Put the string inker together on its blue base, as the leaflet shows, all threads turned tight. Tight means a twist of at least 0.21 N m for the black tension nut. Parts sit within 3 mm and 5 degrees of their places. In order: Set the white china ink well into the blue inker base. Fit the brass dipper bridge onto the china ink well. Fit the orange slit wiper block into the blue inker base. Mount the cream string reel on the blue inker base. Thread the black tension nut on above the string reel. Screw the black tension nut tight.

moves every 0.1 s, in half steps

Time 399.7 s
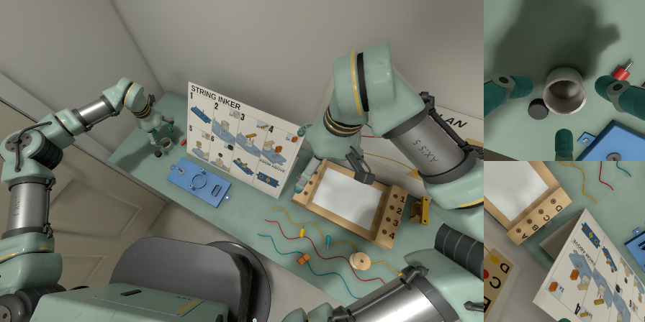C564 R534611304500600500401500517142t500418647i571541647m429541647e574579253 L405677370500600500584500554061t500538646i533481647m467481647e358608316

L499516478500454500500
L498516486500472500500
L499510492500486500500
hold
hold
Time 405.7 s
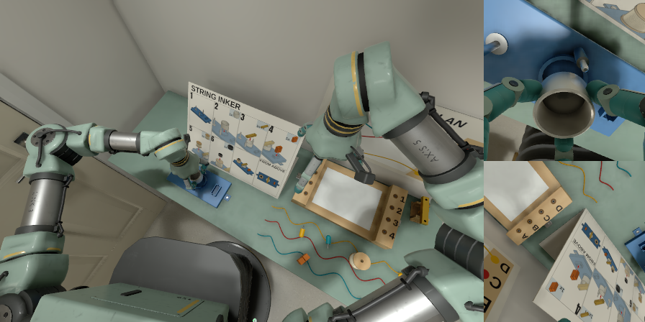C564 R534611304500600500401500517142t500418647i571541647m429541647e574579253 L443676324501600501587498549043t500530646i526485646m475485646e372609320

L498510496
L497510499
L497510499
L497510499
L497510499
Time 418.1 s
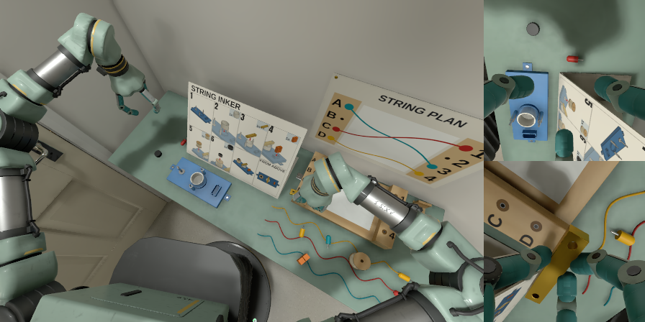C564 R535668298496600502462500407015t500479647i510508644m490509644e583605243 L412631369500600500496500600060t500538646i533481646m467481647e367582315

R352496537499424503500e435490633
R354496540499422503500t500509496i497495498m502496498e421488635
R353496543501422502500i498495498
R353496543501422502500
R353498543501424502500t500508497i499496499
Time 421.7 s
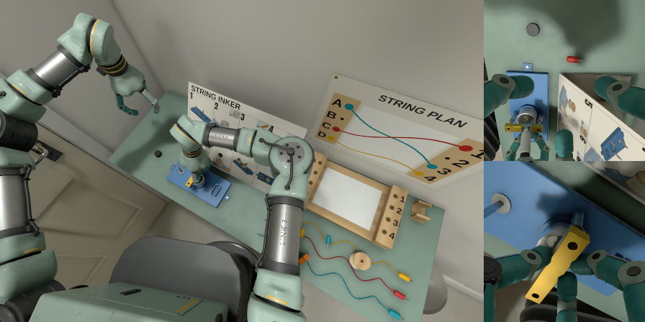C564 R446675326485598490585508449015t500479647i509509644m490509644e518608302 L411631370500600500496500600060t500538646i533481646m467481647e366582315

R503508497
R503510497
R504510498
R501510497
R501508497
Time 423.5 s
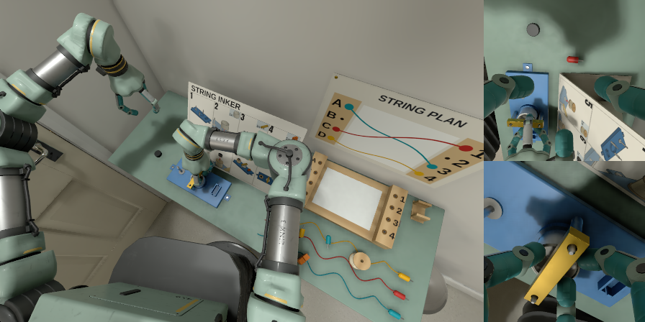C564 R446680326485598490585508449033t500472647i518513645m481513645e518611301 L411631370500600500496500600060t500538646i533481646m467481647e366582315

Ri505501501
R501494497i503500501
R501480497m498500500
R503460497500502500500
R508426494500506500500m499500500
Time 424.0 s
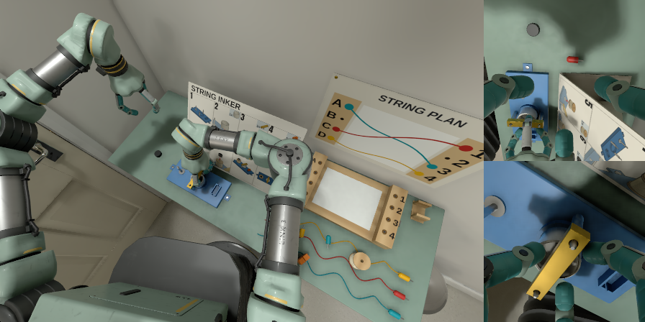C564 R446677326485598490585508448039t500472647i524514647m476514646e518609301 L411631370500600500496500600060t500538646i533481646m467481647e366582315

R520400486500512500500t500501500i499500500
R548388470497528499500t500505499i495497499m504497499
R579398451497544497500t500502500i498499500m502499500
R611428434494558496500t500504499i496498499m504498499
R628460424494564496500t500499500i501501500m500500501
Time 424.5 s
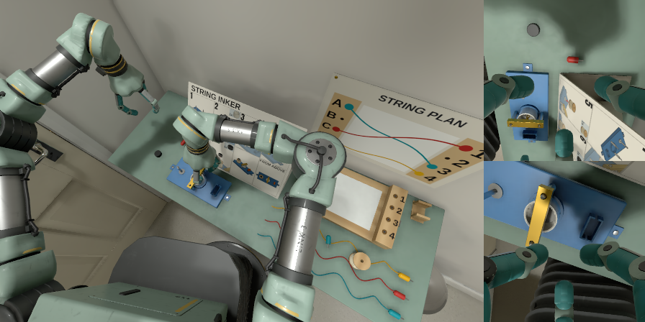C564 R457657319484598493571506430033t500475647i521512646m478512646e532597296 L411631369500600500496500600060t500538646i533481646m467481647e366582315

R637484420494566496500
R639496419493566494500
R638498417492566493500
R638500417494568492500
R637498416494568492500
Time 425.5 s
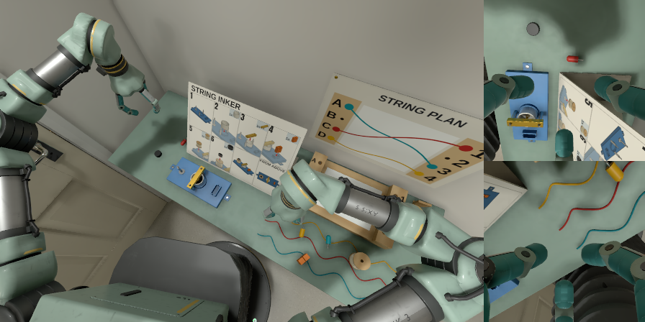C564 R518655284490600500477498403035t500474646i522513646m478513647e582600246 L412631369500600500496500600060t500538646i533481646m467481647e366582315

R635498419496566486500
R633500420496562486500
R624504424497552488500
R612508432499536492500
R582516449498520495500
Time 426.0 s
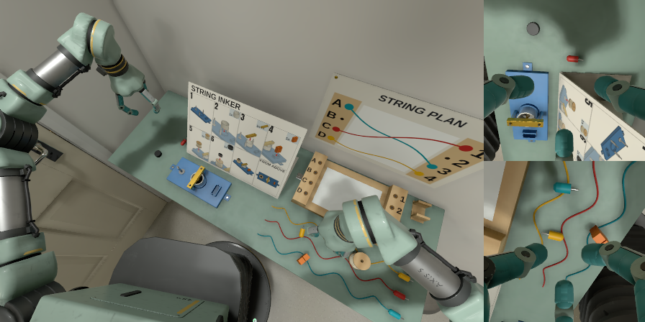C564 R544656269498600500440499420035t500474646i522513646m478513647e589605211 L412631369500600500496500600060t500538646i533481646m467481647e367582315

R556518468498510496500
R526514486
hold
R499500498
hold
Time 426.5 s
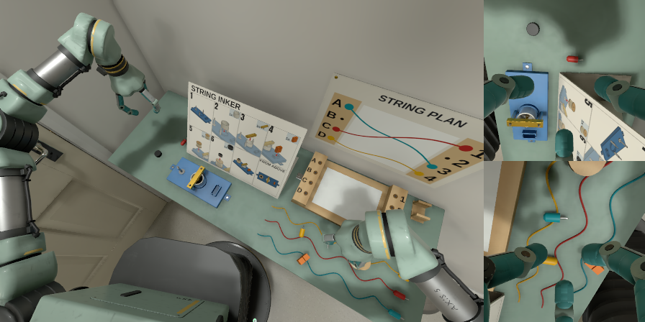C564 R554659264500600500435499424035t500474646i522513646m478513647e588607202 L412631369500600500496500600060t500538646i533481646m467481647e367582315

hold
hold
hold
R496496500
hold
R496496500
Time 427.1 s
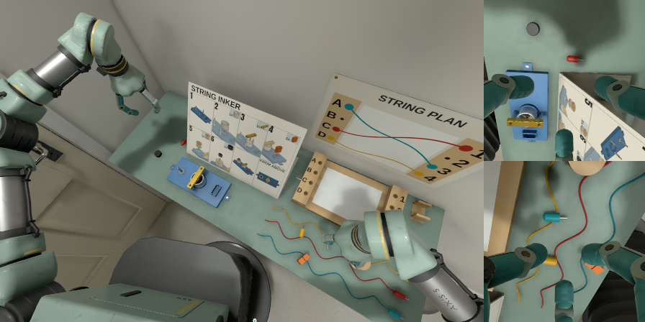C564 R554659263500600500435500424035t500474646i522513646m478513647e588607203 L412631369500600500496500600060t500538646i533481646m467481647e367582315

hold
hold
B497503502
B490513507
B480526515
B472537521
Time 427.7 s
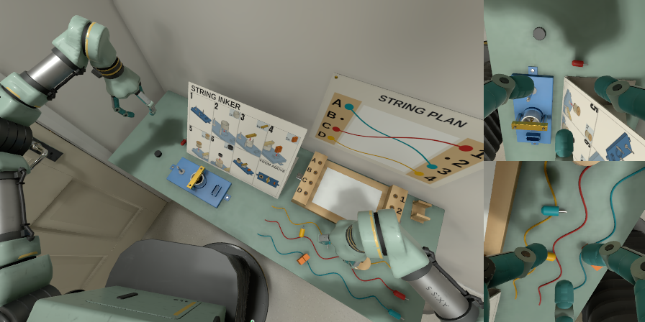C564 R549660264499600499436499423035t500474646i522513646m478513647e583607203 L406632367499600500494500600060t500538646i533481646m467481647e359582311

B468542524
B470540522
B477531517
B488516509
hold
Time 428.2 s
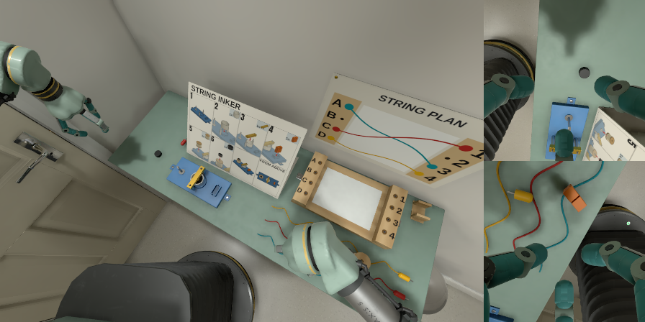C564 R523658259501600500441501419035t500474646i522513646m478513647e565607202 L372631352501600501487500599060t500538646i533481646m467481647e335582296

hold
hold
hold
hold
R489492493
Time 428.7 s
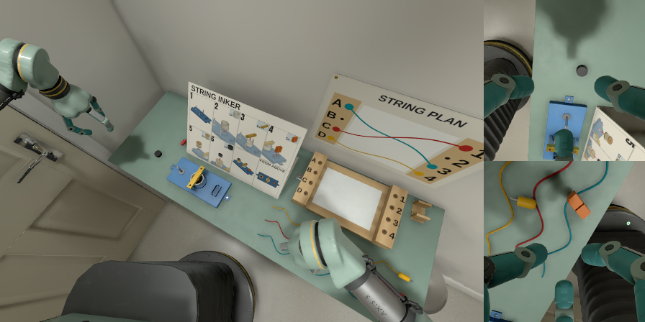C564 R526659260500600500441499419035t500474646i522513646m478513647e565607202 L376631354500600500487500599060t500538646i533481646m467481647e335582296

hold
hold
hold
hold
hold
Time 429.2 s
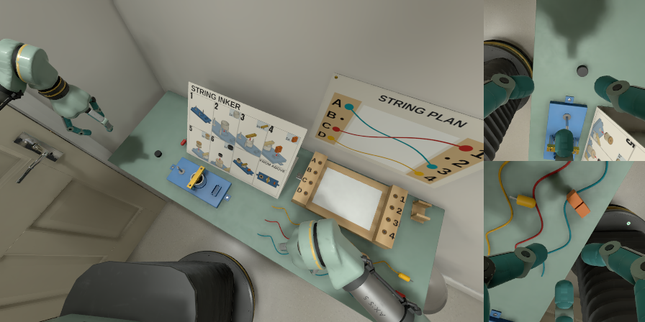C564 R526659260500600500441499419035t500474646i522513646m478513647e565607202 L376631354500600500487500599060t500538646i533481646m467481647e335582296

R507496491500502500500
R522500484500508500500 L497498497
R540524475500522500500
R547552472502536499500
R539582478502546499500
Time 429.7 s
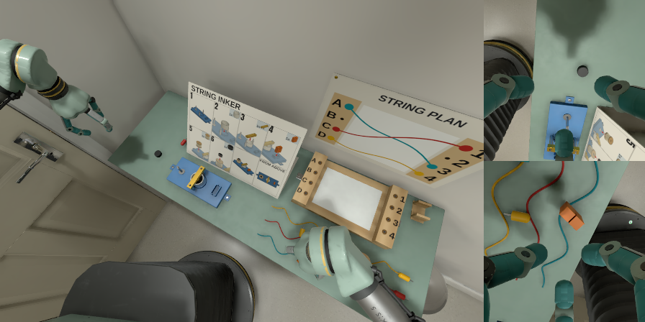C564 R531663257499600500433499426035t500474646i522513646m478513647e565609195 L375631353500600500487500599060t500538646i533481646m467481647e335582296

R524594485501546497500
R508582493499536498500
R501558496500522500500
R497530499
hold
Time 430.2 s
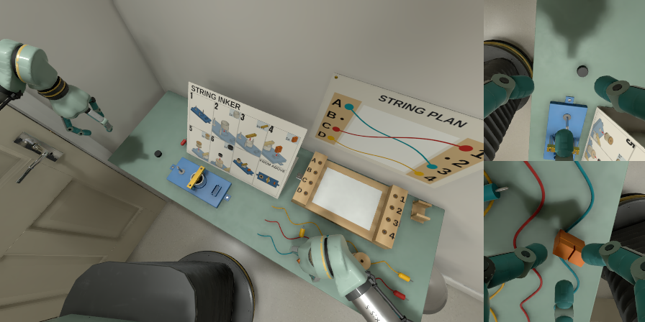C564 R534679255500600500417500444035t500474646i522513646m478513647e564610192 L375631354500600500487500599060t500538646i533481646m467481647e335582296

hold
hold
hold
R497502499
R498512501
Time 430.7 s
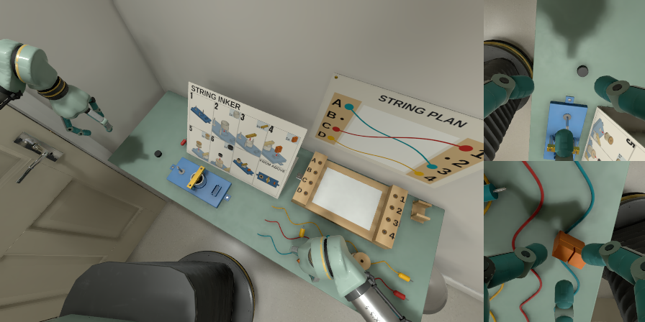C564 R534680255500600500417500444035t500474646i522513646m478513647e564610192 L375631353500600500487500599060t500538646i533481646m467481647e335582296

R500526500
R500536500501500497500
R499534498
R497526499
hold
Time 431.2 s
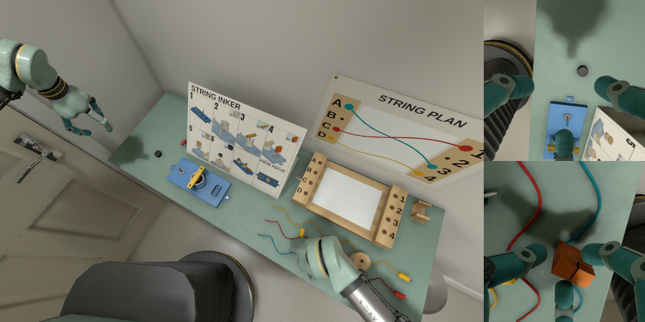C564 R535687255501600500417501444035t500474646i522513646m478513647e564610194 L375631353500600500487500599060t500538646i533481646m467481647e335582296

R499504498
R499498498
Rt500504500i497498500m504498499
Rt500511500i491494500m505497499
Rt500510500m505497500
Rt500505500i496498500m504498500
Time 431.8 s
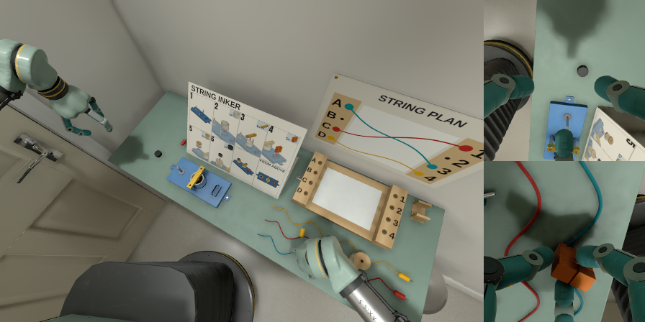C564 R535688255501600500417501444022t500483647i516509647m482510646e564610194 L375631353500600500487500599060t500538646i533481646m467481647e335582296

Rt500502500i497498500m504498500
Ri499500500m502499500
Rt500505498i494497497m505497497
Rt500508496i490494494m509495495
Rt500510495i487492493m513493493
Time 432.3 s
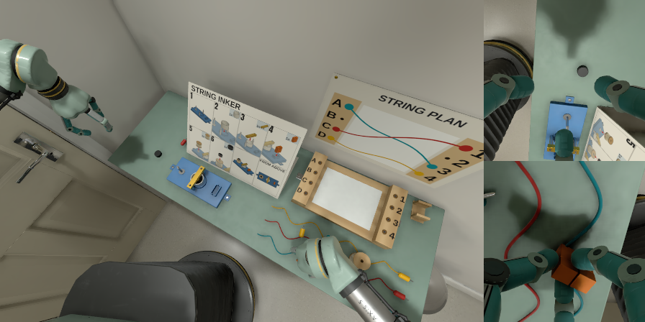C564 R535688255501600500417501444015t500486646i513507646m485508646e564610194 L375631353500600500487500599060t500538646i533481646m467481647e335582296

hold
Ri488494494
Rm511494494
hold
hold
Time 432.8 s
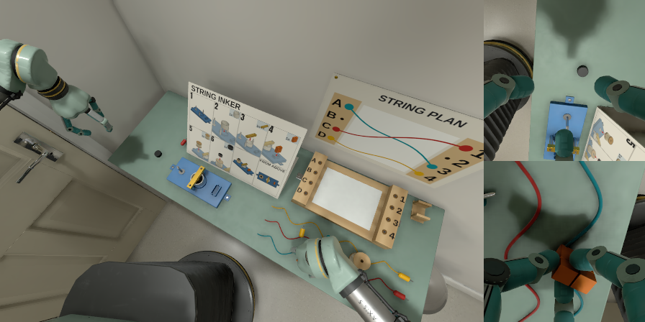C564 R535688255501600500417501444014t500486645i513507646m486508645e564610194 L375631353500600500487500599060t500538646i533481646m467481647e335582296

R497482499
R496466501
R484442510500498500500
R466428525499494503500
R435430549499488504500
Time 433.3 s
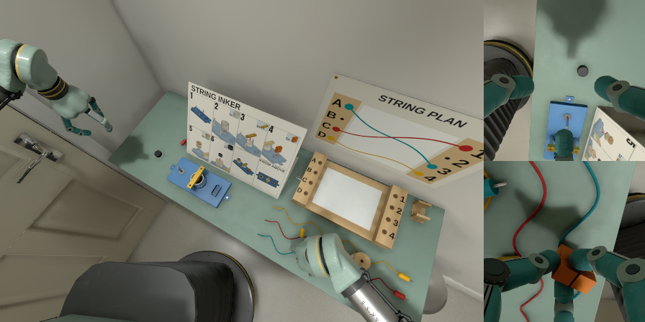C564 R533680257500600500418500443014t500486645i513507646m485508645e565610195 L375631353500600500487500599060t500538646i533481646m467481647e335582296

R411446572499484504500
R392470585500480506500e493482653 Le505502502
R386486592500480506500
R386494592501478508500
R386498592503478508500
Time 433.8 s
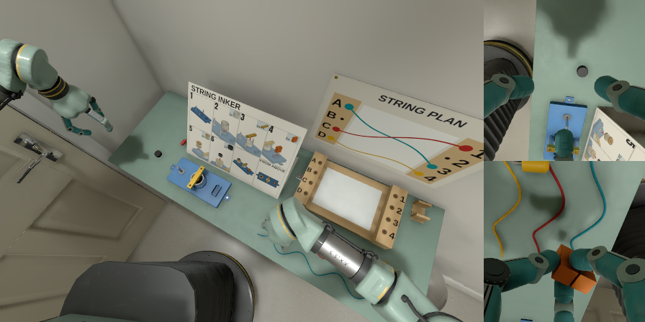C564 R511673275496600500426497432014t500487645i513507646m486508645e563606225 L375632354500600500487500599060t500538646i533481646m467481647e335582296

R384498590503478508500
R384498592503480508500
R384496592503480508500e429498634
R386498592503480508500e423500623
R386498592505478507500e416498615
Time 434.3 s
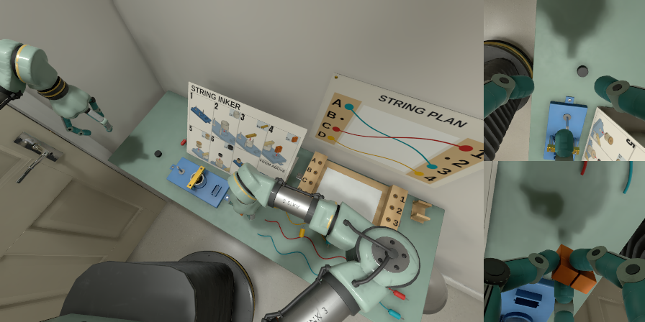C564 R486673296491600500438494421014t500487645i513507646m486508645e549606256 L375631353500600500487500599060t500538646i533481646m467481647e335582296

R387500589505478507500
R395502582504482505500
R409508573502488506500
R435514551501494504500
R460518531
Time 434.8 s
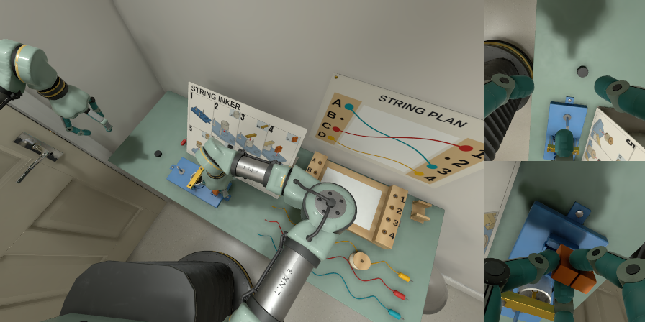C564 R464675314487599500449493414014t500487645i513507646m486508645e531607275 L375631353500600500487500599060t500538646i533481646m467481647e335582296

R481514513
hold
hold
Ri487495493m511495494
hold
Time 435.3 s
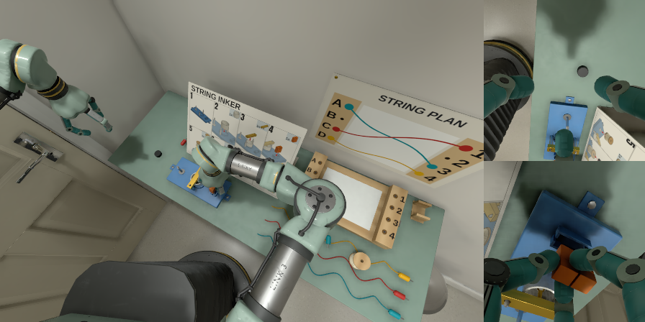C564 R462677316486599500449493414014t500487645i513507646m485508645e529609277 L375631353500600500487500599060t500538646i533481646m467481647e335582296

hold
hold
R501496497
R503498497
hold
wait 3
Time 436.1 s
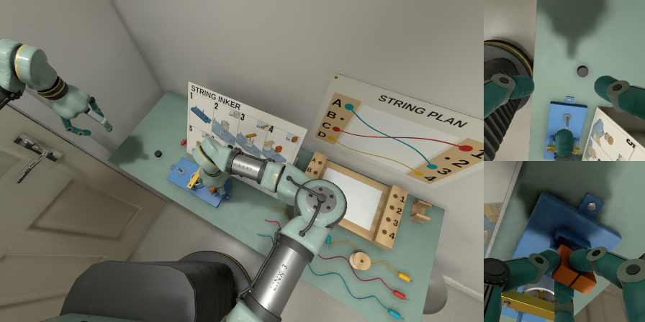C564 R463677316486599500449493414014t500487645i512507645m485508645e529609277 L375631353500600500487500599060t500538646i533481646m467481647e335582296

R499502498500498500500
R499506498500496500500
R497510499
R497510499500496500500
R497510499
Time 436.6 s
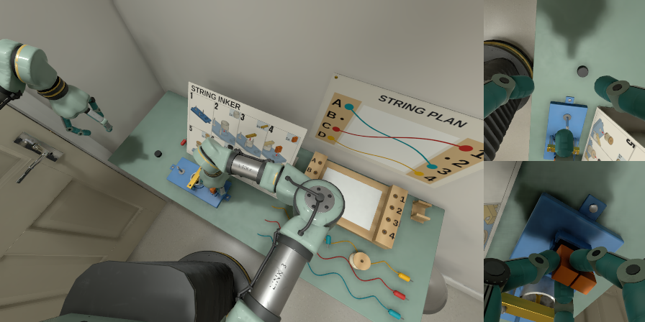C564 R462679316486599500451493413014t500487645i512507645m485508645e529610277 L375631353500600500487500599060t500538646i533481646m467481647e335582296

R500508500
R502504499m512496494
R504502499
R504500499499500498500
R504498499500500494500
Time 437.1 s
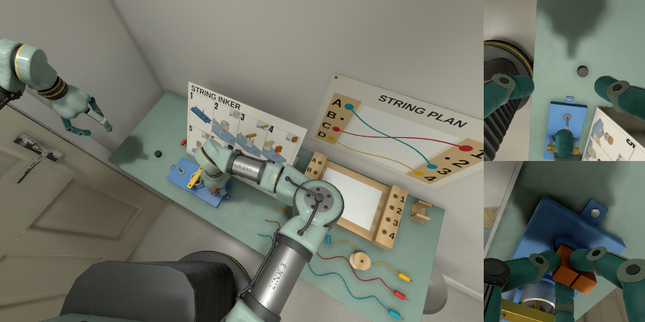C564 R463681316487599499451493413014t500487645i512507645m485509645e529611277 L375631353500600500487500599060t500538646i533481646m467481647e335582296

R499498498500500487500
R496498499500500483500
R491500499500500481500
R493500498500500481500
R495502498
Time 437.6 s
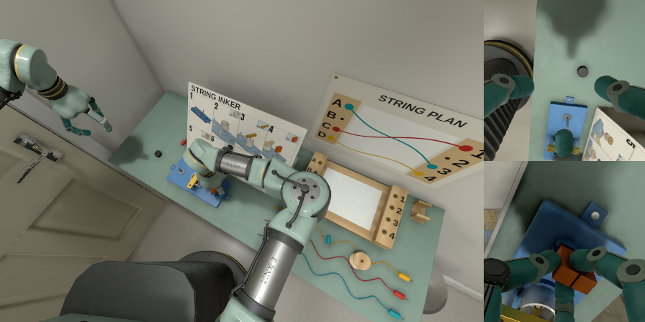C564 R462681316499600499451499413014t500487645i512507645m485509645e523608281 L375631353500600500487500599060t500538646i533481646m467481647e335582296

R497502497
R499506496
R499508496
R499508496
R499508498
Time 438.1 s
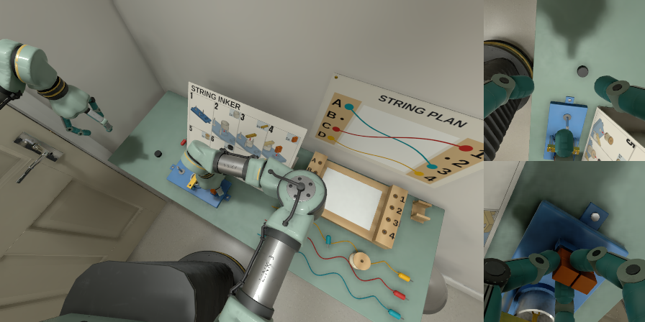C564 R462683316500600499451499413014t500487645i512507645m485509645e521608282 L375631353500600500487500599060t500538646i533481646m467481647e335582296

R499508498
R499508498
hold
R499502496
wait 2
R501498497
hold
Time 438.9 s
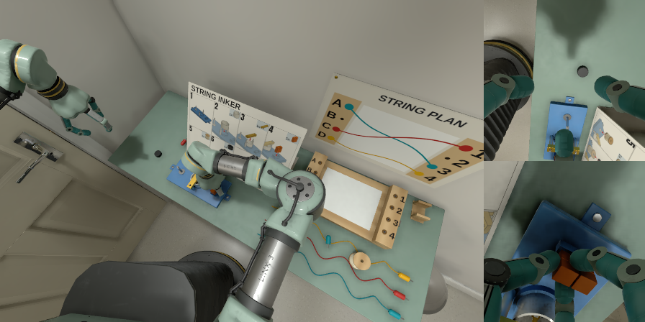C564 R462684316500600499451500413013t500487645i512507645m486509645e521609282 L375631353500600500487500599060t500538646i533481646m467481647e335582296

hold
R499498498
Rt500504498i492497496m507497497
Rt500501500i499499500m501499500
Rt500499500i501501500m499501500
Rt500497500i502501500m498501500
Rt500496500i503502500m497502500
Rt500492500i505503500m495503500
Rt500493501i506504501m494503501
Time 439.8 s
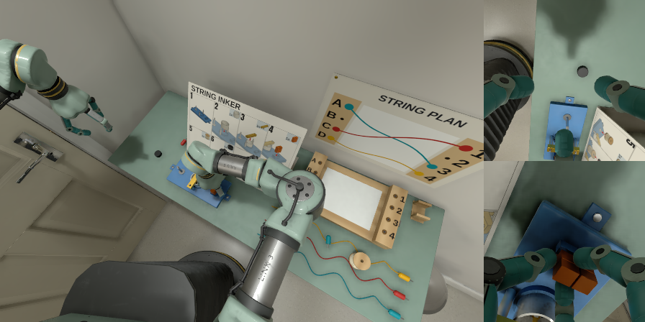C564 R462684316500600499451499413022t500482646i516509646m482511646e521609282 L375631353500600500487500599060t500538646i533481646m467481647e335582296

Rt500494501m497502501
hold
Rt500498500
R501492497i501500500
R501480497t500499500
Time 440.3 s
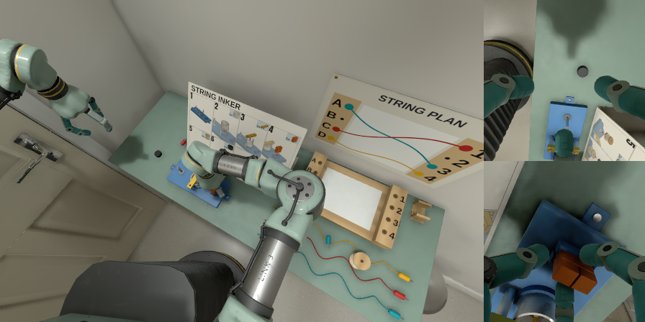C564 R462684316500600499451499413033t500476646i521512647m479513647e521609282 L375631353500600500487500599060t500538646i533481646m467481647e335582296

R509464490
R534450477500502500500
R567448461500504500500t500493500i506504500m494503500
R603462442500510500500t500485500i513507500m487507500
R626480430500514500500i512507500
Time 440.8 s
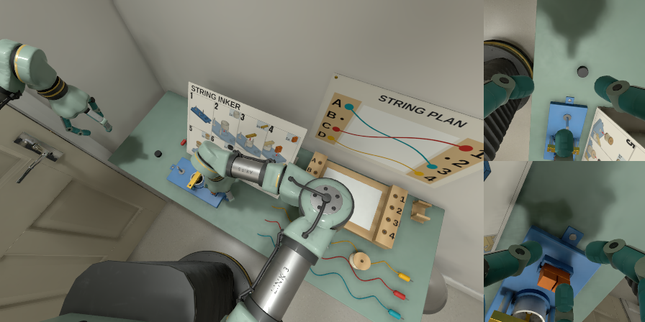C564 R471676311500600499449500414044t500470647i525515647m474515647e530604276 L375631353500600500487500599060t500538646i533481646m467481647e335582296

R636494424500518500500m492505500
R638498423500520500500
R637498421499520498500
R636498422499520498500
R636496422499520498500
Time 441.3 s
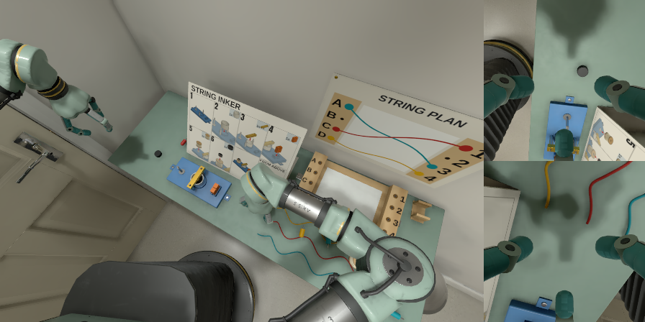C564 R504675292500600500436500423062t500461646i534519647m466520647e553604249 L375631353500600500487500599060t500538646i533481646m467481647e335582296

R636498422500520500500
R636498422500520500500
R636498422500520500500
R636496424499522498500
R634496424499522498500
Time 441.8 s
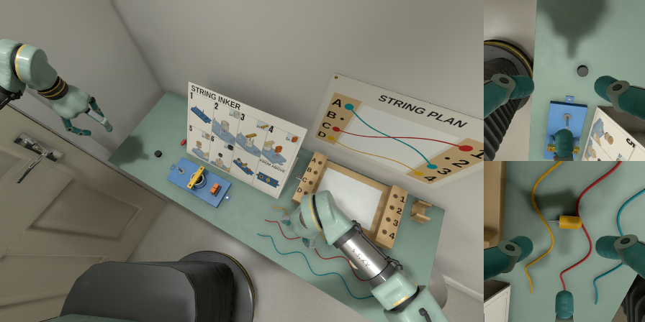C564 R534675276500600500425500434062t500461646i534519647m466520647e564607215 L375631353500600500487500599060t500538646i533481646m467481647e335582296

R634496424499520498500
R634498423500520500500
R636498422500520500500e490520402
R632502423499518498500e490520419
R622506431501514497500e490518436
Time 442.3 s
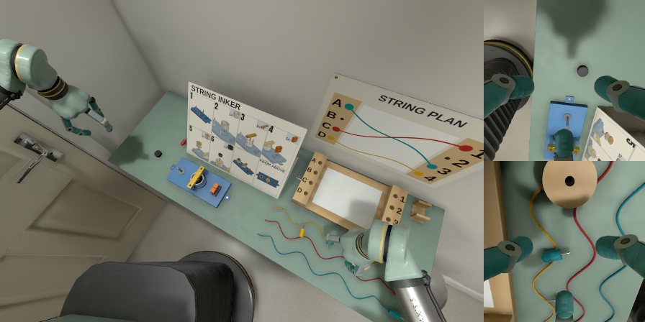C564 R564675259499600500416500446062t500461646i534519647m466520647e564612190 L375631353500600500487500599060t500538646i533481646m467481647e335582296

R600514441499510498500e492512458
R570522458
R541522477
R516516490
hold
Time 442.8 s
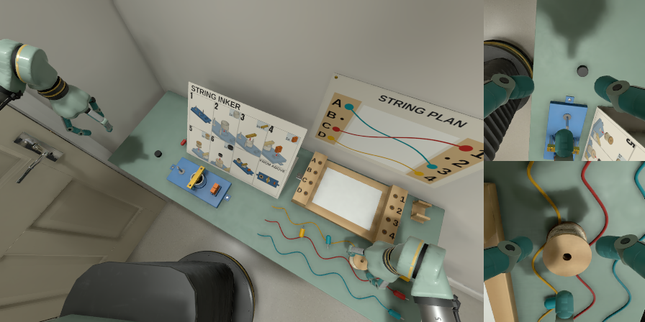C564 R577680252500600500414500449062t500461646i534519647m466520647e563613183 L375631353500600500487500599060t500538646i533481646m467481647e335583296

hold
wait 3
R497496499
R496496499
hold
hold
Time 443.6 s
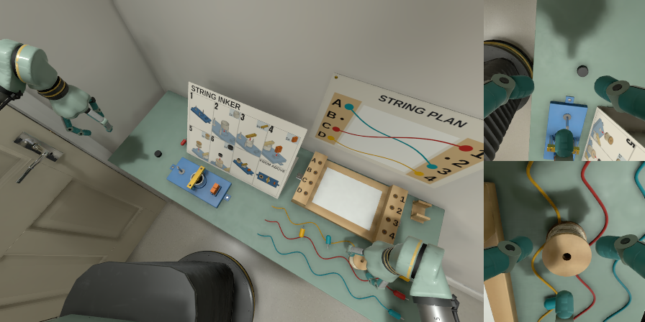C564 R576680252500600500414500449062t500461646i534520647m466520647e563613183 L375631353500600500487500599060t500538646i533481646m467481647e335583296

hold
R497504497
R496512495
R496528495
R497540497502500499500
R497538499
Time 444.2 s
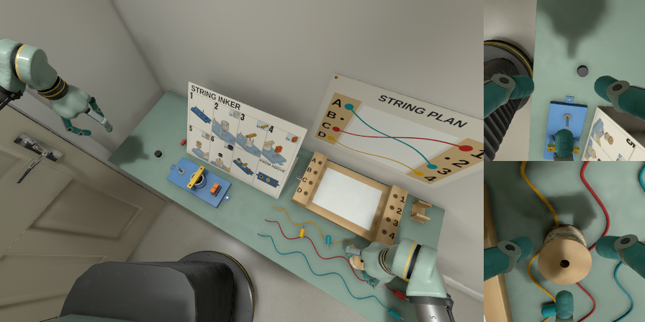C564 R576684252500600500414500449062t500461646i534520647m466520647e563614184 L375631353500600500487500599060t500538646i533481646m467481647e335583296

R497530499
hold
hold
R499498498
Rt500504500i496498500m504498500
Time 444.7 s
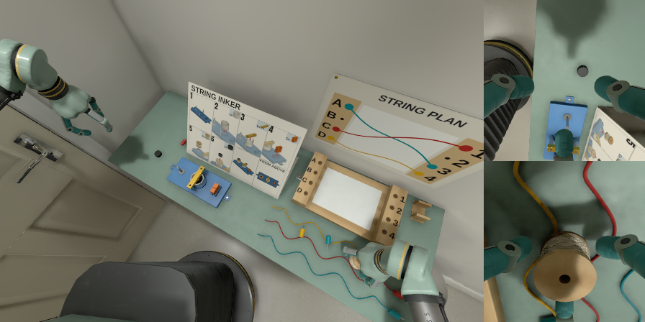C564 R576689252500600500414500449062t500461646i534519647m466520647e563614184 L375631353500600500487500599060t500538646i533481646m467481647e335583296

Rt500512500i490494500m510494500
hold
Rt500503500i495497499m505497499
Rt500507498i489494496m511494496
Rt500512495i483490492m517490492
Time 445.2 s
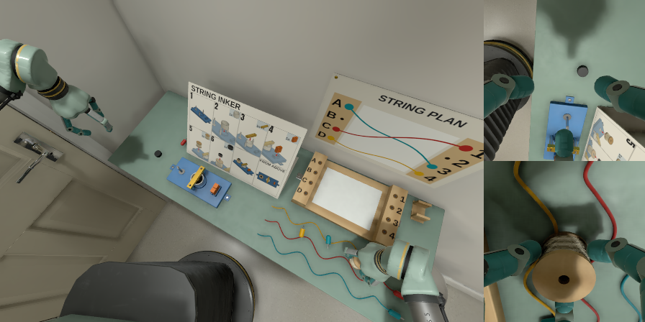C564 R576689252500600500414500449045t500469647i527515646m473515646e563614184 L375631353500600500487500599060t500538646i533481646m467481647e335583296

Rt500514494i482490492m518490492
Rt500513495i483491493
hold
Rm516490493
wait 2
Lt500502501i502499501m498499501
Lt500513504i511494503m489494503
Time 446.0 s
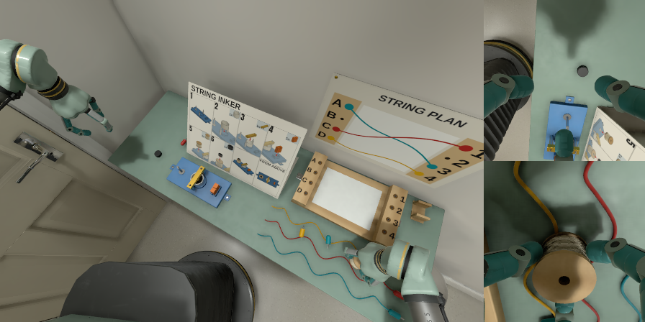C564 R576689252500600500414500449044t500470646i526515646m474515646e563614184 L375631353500600500487500599062t500539647i534480647m466480647e335583296

Lt500529504i525486503m476486503
Lt500536501i533481500m467481500
Lt500532496i528483497m472484497
hold
hold
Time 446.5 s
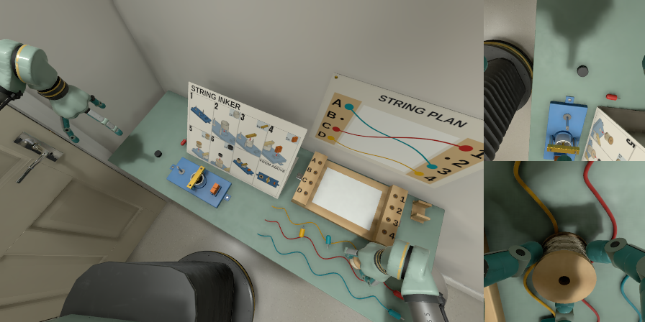C564 R576689252500600500414500449044t500470646i526515646m474515646e563614184 L375631353500600500487500599142t500581647i569460647m431460647e335583296

Li503499499
hold
hold
R497480499 L497498497500494500500t500487501i492504500m507504500
R497460499 L497498497500486500500t500486501i489506500m510506500
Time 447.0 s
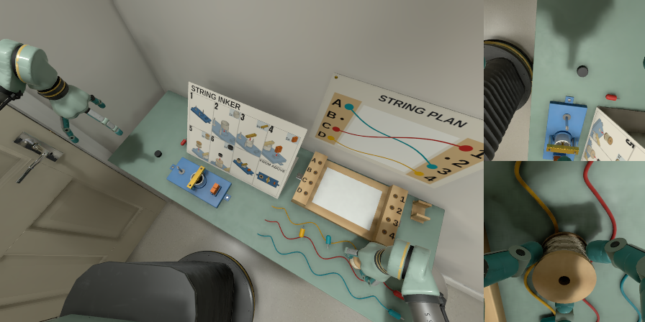C564 R576688252500600500414500449044t500470646i526515646m474515646e563614184 L375631353500600500486500599137t500576647i567461647m433461647e335583296

R492426501 L497498497500482500500t500488500i490506500m510506500
R480402505 L499498496500480500500t500493499i491506499m509505499
R454390521e503492516 L499498498500480500500t500495500i490506500m509505500
R426396537 L499498498500480500500t500495500i490506500m510506500
R397424556m516489493 L497498499500480500500t500495500i489506500m510506500
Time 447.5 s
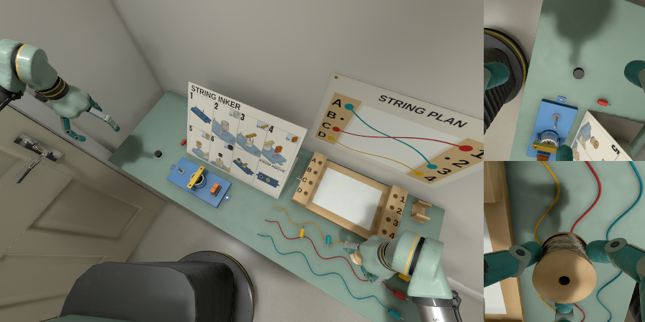C564 R568668256500600501414501449044t500470646i526515646m474515646e563612184 L375631353500600500471500596106t500564647i551471647m448470647e335583296

R377456565 L497498499500480500500t500493500i490506500m510506500
R365482569498502501500 L497498499500480500500t500493500i490506500m510506500
R364492570 L497498497500480500500t500492500i489506498m510506499
R364496570 L497498497502480499500t500492500i489506494m510506495
R364496572 L497498497502482499500t500491500i490506490m510506491
